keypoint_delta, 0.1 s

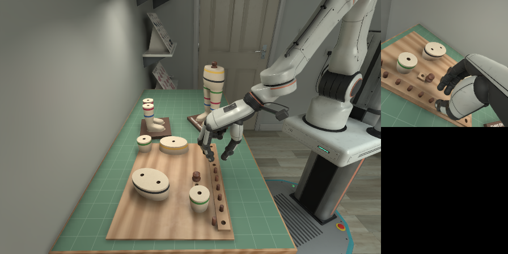R 93 402 513, -7 100 -1, -100 -7 3, 22, tips 21 45 177, 34 88 178, 9 88 178, -14 57 93, -30 55 84. Base. Camera 492, 0 50 87, 100 -1 0

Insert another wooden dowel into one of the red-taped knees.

R501506498495499501504500501t500503500i500498500m500500500r500500500l500500500 B500500500
